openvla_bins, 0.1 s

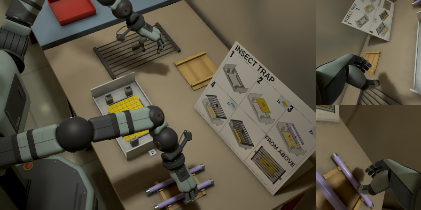R 85 259 1210, -1 59 81, 57 67 -48, 41, tips 12 13 105, 18 66 105, 3 66 105, -10 66 102. L -24 -200 1441, -1 58 81, -100 -6 4, 41, tips 12 -13 105, 18 -66 105, 3 -66 105, -11 -66 102. Base. Camera 1204, 0 -58 -81

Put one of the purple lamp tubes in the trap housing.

129 130 134 128 128 128 98 128 129 128 128 127 128 128 127 128 128 127 128 128 128 128 128 128 128 130 128 128 128 128 128 128 128 128 128 128 128 128 128 128 128
